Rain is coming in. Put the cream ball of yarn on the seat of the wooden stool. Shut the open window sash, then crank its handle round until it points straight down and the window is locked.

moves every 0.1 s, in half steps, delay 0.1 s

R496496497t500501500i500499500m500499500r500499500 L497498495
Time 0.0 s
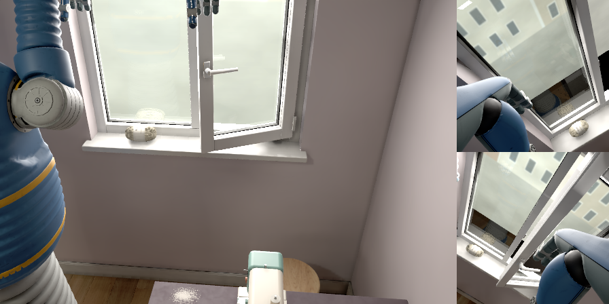C532 R469577575500600500508500600153t526483696i537667699m507668700r478668694e369514527 L353585626500600500492500400154t526517696i537333699m507332700r478331694e246522549

R488506502t500509502i500491501m500491500r500491500
R474522510502500500500t500511502i500488501m500488500r500488500 L496496497
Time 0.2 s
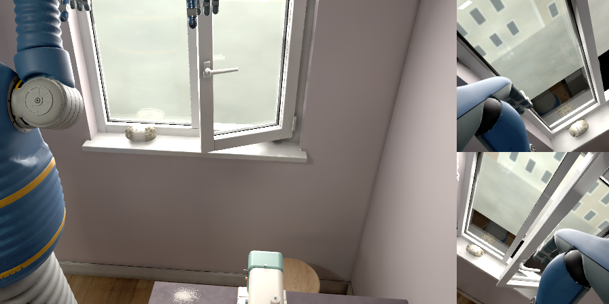C532 R469577575500600500508500600153t526484697i537665699m507667700r478668694e369514527 L353585626500600500492500400154t526517696i537333699m507332700r478331694e246522549

R452546521t500516501i500486500m500488500r500488500
R434566532504500499500i500488500m500488500r500488500
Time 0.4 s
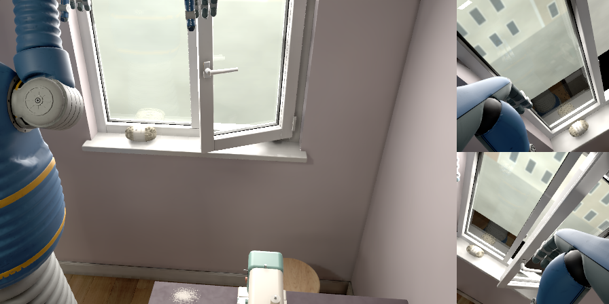C532 R467580576499600501508499600138t527492698i537656700m507658700r478658694e367515527 L353585626500600500492500400154t526517696i537333699m507332700r478331694e246522549

R428570535t500509499i500488500m500488500r500488500 L494498497
R435562530502500498500t500510500i500494500m500488500r500488500
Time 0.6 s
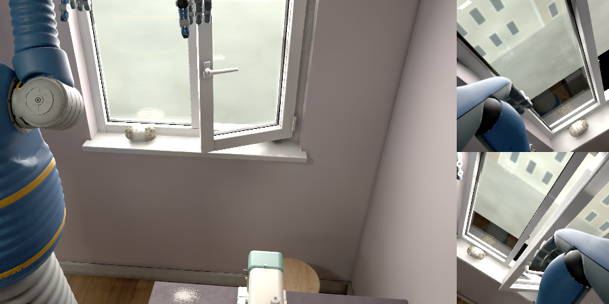C532 R460587580500600502508498600122t527501698i537648700m507650700r478651694e362517529 L353585626500600500492500400154t526517696i537333699m507332700r478331694e246522549

R448550524502500500500t500505500i500495500m500495500r500495500e464520513
R452552525504500501500t500505500i500497500m500495500r500496500e479484468 L499496494
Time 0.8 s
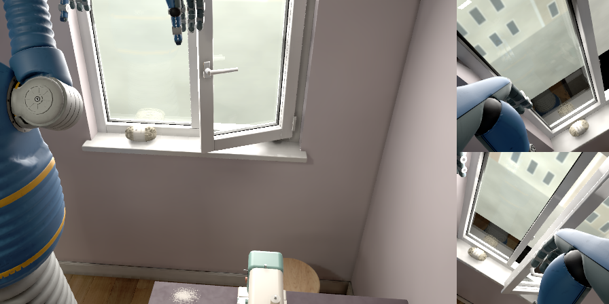C532 R454593583501600503508497600110t527507698i537643700m507643700r478643694e355520530 L352585626500600500492500400154t526517696i537333699m507332700r478331694e246522549

R443562530t500504500i500496500m500499500e489456425
R428572533506498499500t500502500i500499500m500498500e491450414
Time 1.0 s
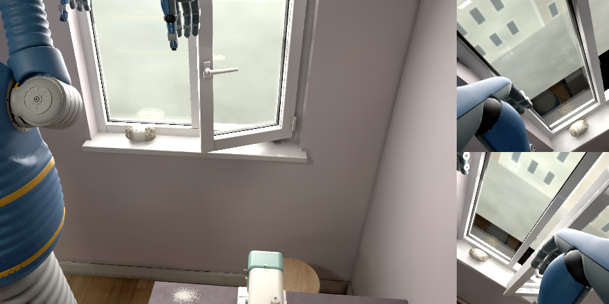C532 R450599586500600503508497600106t527509698i537641700m507641700r478642694e352520528 L352585626500600500492500400154t526517696i537333699m507332700r478331694e246522549

R419576538t500507500i500495500m500497500e491464430
R415578542509498497500t500499500i500501500m500499500e493478452
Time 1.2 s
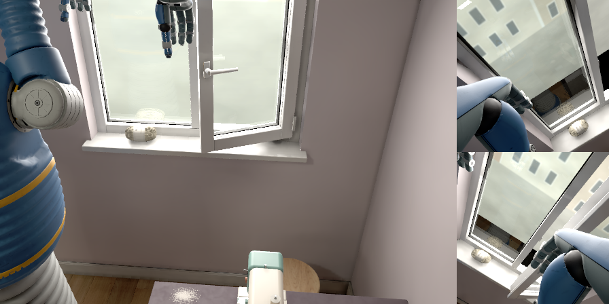C532 R444607590500600504508496600104t527510698i537639700m507641700r478641694e351515519 L353585625500600500492500400154t526517696i537333699m507332700r478331694e247522549

R412580545508500499500i500501500e498488471
R414584545508500499500e502494488
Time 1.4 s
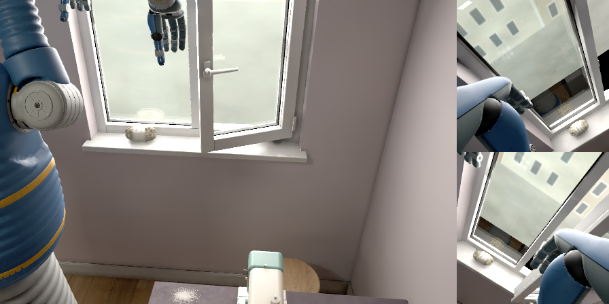C532 R436615594500600505508495600101t527512698i537638700m507639700r478641694e349513514 L353585625500600500492500400154t526517696i537333699m507332700r478331694e247522549

R418584544508500499500t500499500e518488491
R421584542508498499500e543478486
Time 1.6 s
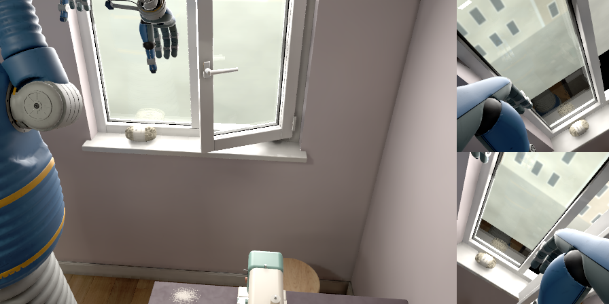C532 R428623599501600507508493599104t526510698i537640700m507640700r478641694e348512512 L352585626500600500493500400154t526517696i537333699m507332700r478331694e246522549

R421582540508498501500e565472488
R419582540508498501500e573478501
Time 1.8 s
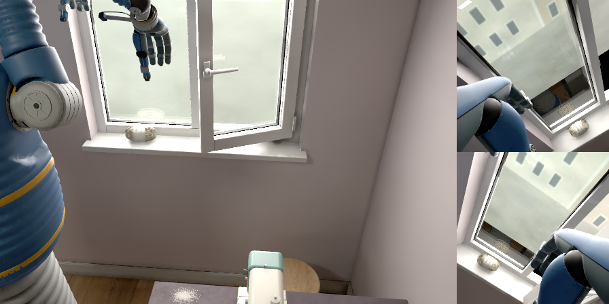C532 R421632603501600508508492599104t526510698i537640700m507640700r478641694e350510510 L352585626500600500492500400154t526517696i537333699m507332700r478331694e247522549

R417580542510498502500e563492524
R412582543e537512548
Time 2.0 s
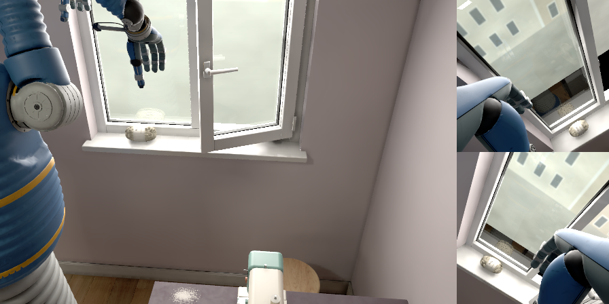C532 R414640608501600510508490599104t526510698i537640700m507640700r478641694e356508509 L353585626500600500492500400154t526517696i537333699m507332700r478331694e247522549

R414582545508498501500e510530568
R414584545508498501500e490544581
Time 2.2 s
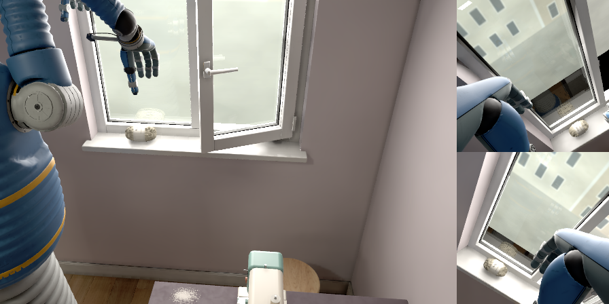C532 R406649612501599511508488599104t526510698i537640700m507640700r478641694e359508511 L353585625500600500492500400154t526517696i537333699m507332700r478331694e247522549

R418586546508500499500e481552586
R420586546508500499500e478558588
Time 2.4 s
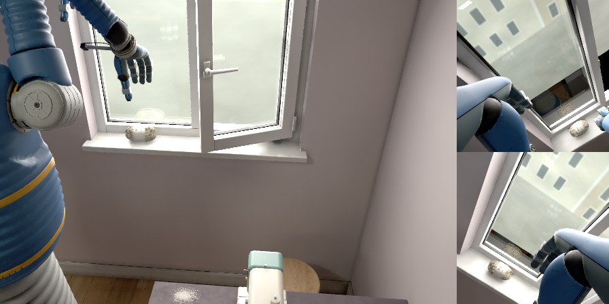C532 R398657616501599513508487599104t526510698i537640700m507640700r478641694e357512517 L352585626500600500493500400154t526517696i537333699m507332700r478331694e246522549

R422586547508498501500e480564588
R426586549510498502500e487568587
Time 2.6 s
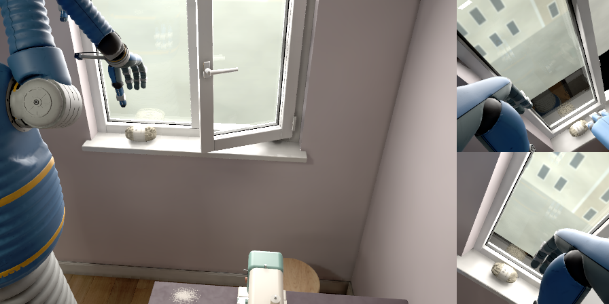C532 R391666621502599515508485599104t526510698i537640700m507640700r478641694e354516524 L352585626500600500492500400154t526517696i537333699m507332700r478331694e247522549

R429588552510498502500e493572588
R431590554510500500500e499576589
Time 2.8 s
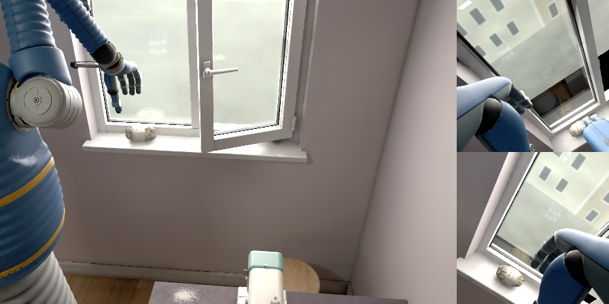C532 R384675626502599517508483598104t526510698i537640700m507640700r478641694e352522531 L353585626500600500492500400154t526517696i537333699m507332700r478331694e247522549

R434590559510498500500e509580588
R440590564512498500500e519586590
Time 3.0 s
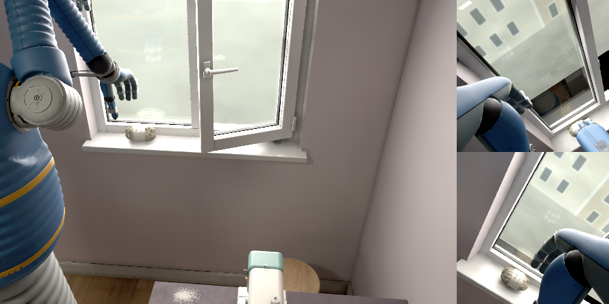C532 R378683631502598519508481598104t526510698i537640700m507640700r478641694e351529538 L353585626500600500492500400154t526517696i537333699m507332700r478331694e247521549

R449590569512498500500e534592592
R460590573514500500500e552596593
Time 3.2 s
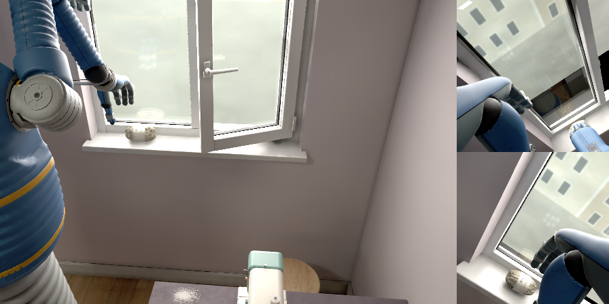C532 R373693638502598522507478597104t526510698i537640700m507640700r478641694e352536546 L352585626500600500492500400154t526517696i537333699m507332700r478331694e247522549

R478588578516500500500e575602594
R495586582518500499500e597608592
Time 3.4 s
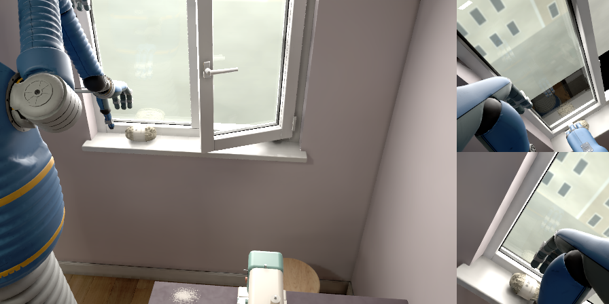C532 R369702645502597525507475597104t526510698i537640700m507640700r478641694e355544554 L352585626500600500492500400154t526517696i537333699m507332700r478331694e247521549

R523574587520500499500e603610583
R545564586520500499500e589610568
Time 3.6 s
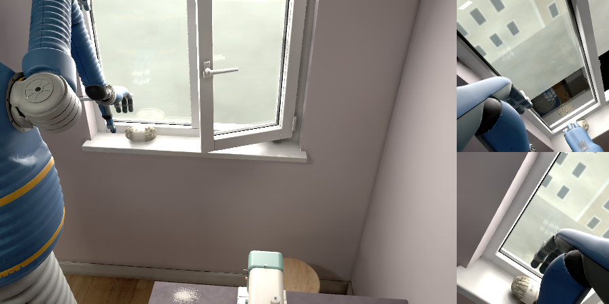C532 R368710653503596529507470595104t526510698i537640700m507640700r478641694e362553562 L352585626500600500492500400154t526517696i537333699m507332700r478331694e247521549

R561546578518500501500
R561530564516500500500
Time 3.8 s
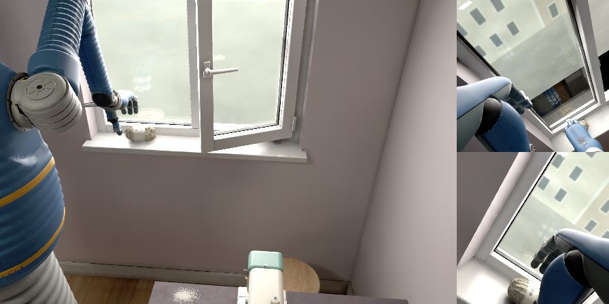C532 R373717662503594534507466594104t526510698i537640700m507640700r478641694e370562568 L353585626500600500492500400154t526517696i537333699m507332700r478331694e246521549

R552514546514500500500
R534506529512500500500
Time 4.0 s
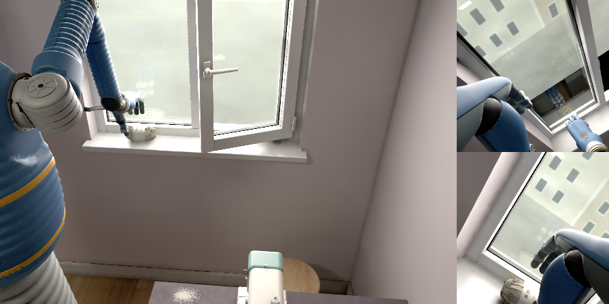C532 R379720668503593538506462592104t526510698i537640700m507640700r478641694e376568571 L353585626500600500492500400154t526517696i537333699m507332700r478331694e246521549

R518500515
hold
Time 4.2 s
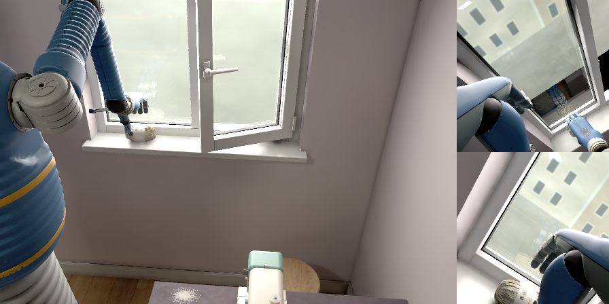C532 R382721671503591540506460591104t526510698i537640700m507640700r478641694e379572573 L353585626500600500492500400154t526517696i537333699m507332700r478331694e246521549

hold
R500494500
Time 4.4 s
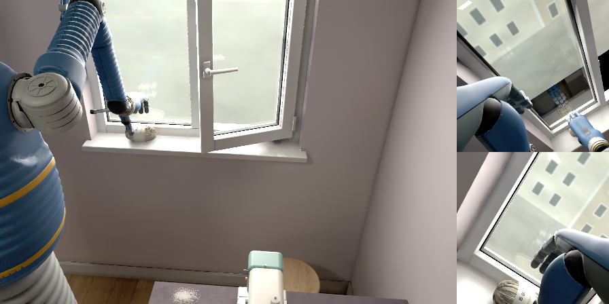C532 R382721671503591541506459591104t526510698i537640700m507640700r478641694e380573573 L353585626500600500492500400154t526517696i537333699m507332700r478331694e246521549

hold
hold
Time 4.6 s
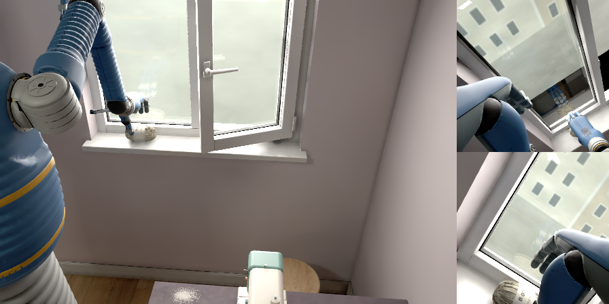C532 R382720671503591541506459591104t526510698i537640700m507640700r478641694e380573573 L352585626500600500492500400154t526517696i537333699m507332700r478331694e246521549

hold
R498492498
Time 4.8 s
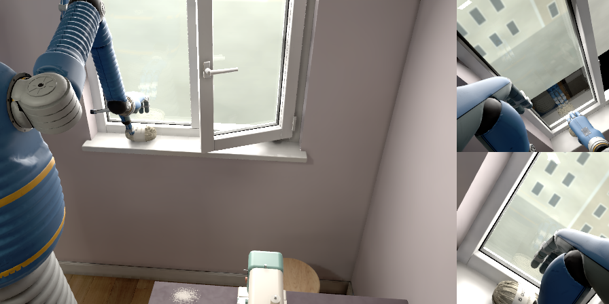C532 R383720671503591541507459591104t526510698i537640700m507640700r478641694e380573573 L353585626500600500492500400154t526517696i537333699m507332700r478331694e247522549

hold
R496492497
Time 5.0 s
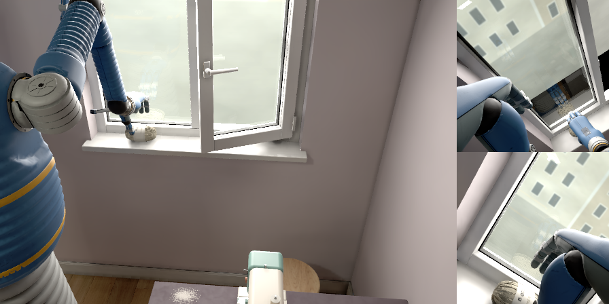C532 R383720671503591541507458591104t526510698i537640700m507640700r478641694e380573573 L353585626500600500492500400154t526517696i537333699m507332700r478331694e247522549

hold
hold
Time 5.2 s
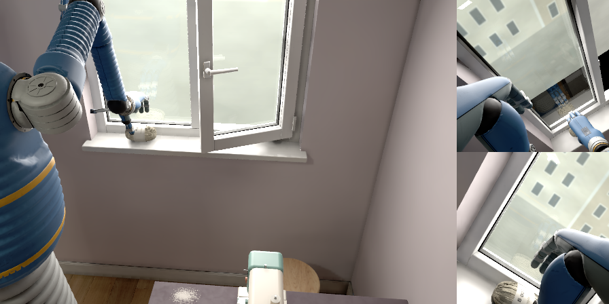C532 R382720671503591541507458591104t526510698i537640700m507640700r478641694e380572573 L353585626500600500492500400154t526517696i537333699m507332700r478331694e247521549

hold
R499516504
R502536512
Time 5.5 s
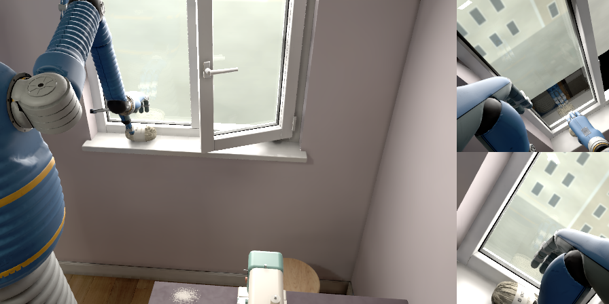C532 R382720671503591541507458591104t526510698i537640700m507640700r478641694e380572573 L353585626500600500492500400154t526517696i537333699m507332700r478331694e247522549

R502562525
R503572531
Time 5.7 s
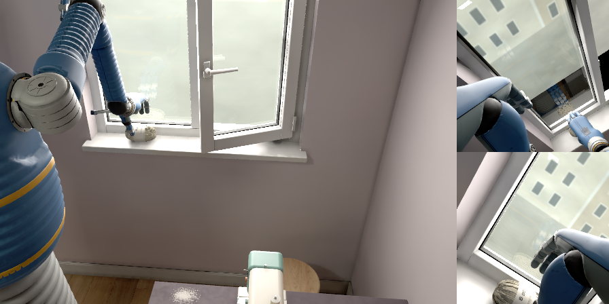C532 R383723672503591541506459591104t526510698i537640700m507640700r478641694e380576574 L353585626500600500492500400154t526517696i537333699m507332700r478331694e247522549

R502570529
R501556522
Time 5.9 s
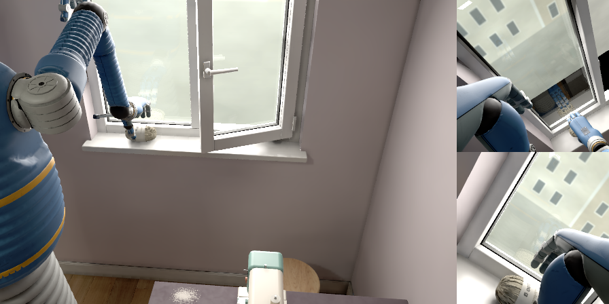C532 R383730676503591540506459591104t526510698i537640700m507640700r478641694e381583576 L353585626500600500492500400154t526517696i537333699m507332700r478331694e247522549

R500540516
R498526510
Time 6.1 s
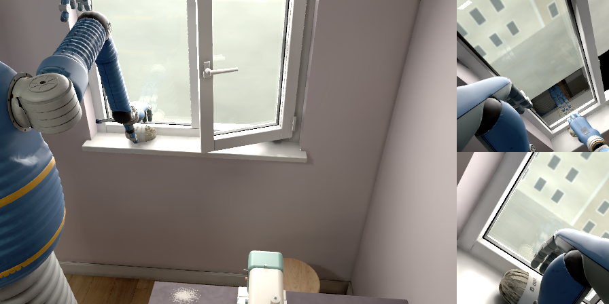C532 R384737679503591540506460591104t526510698i537640700m507640700r478641694e382590578 L353585626500600500492500400154t526517696i537333699m507332700r478331694e247522549

R497512504
R498502500
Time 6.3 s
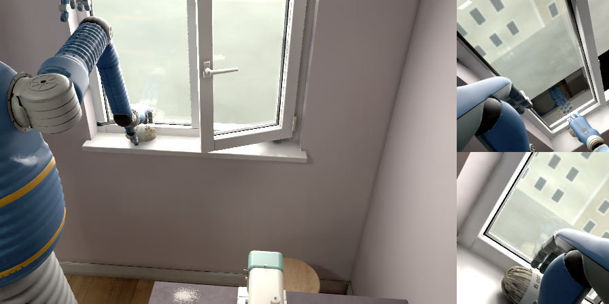C532 R384740680503591541506459591104t526510698i537640700m507640700r478641694e382594578 L353585626500600500492500400154t526517696i537333699m507332700r478331694e246521549

hold
Rt500504500i500495500m500496500r500496500
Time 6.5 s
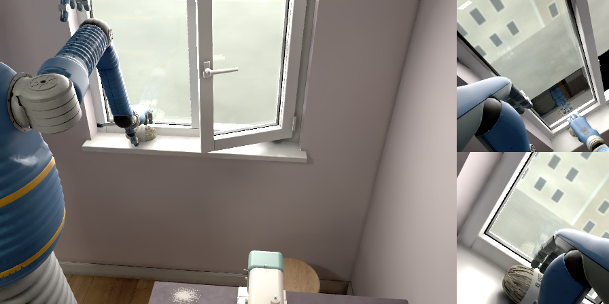C532 R384741680503591541506459591104t526510698i537640700m507640700r478641694e382595578 L353585626500600500492500400154t526517696i537333699m507332700r478331694e246521549

Rt500505500m500495500r500495500
Ri500495500m500495500r500495500
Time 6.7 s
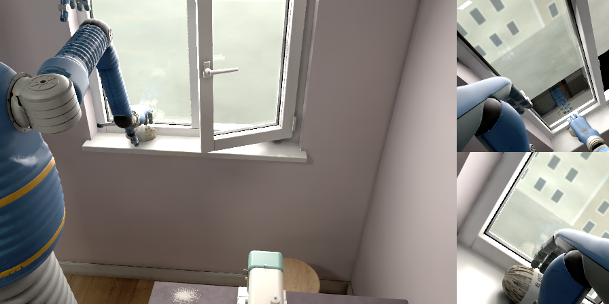C532 R384741680503591541507458591102t526511698i537639700m507639700r478640694e382595578 L353585626500600500492500400154t526517696i537333699m507332700r478331694e247521549

Rt500504500i500495500m500495500r500495500
R496496497t500504500i500495500m500495500r500495500
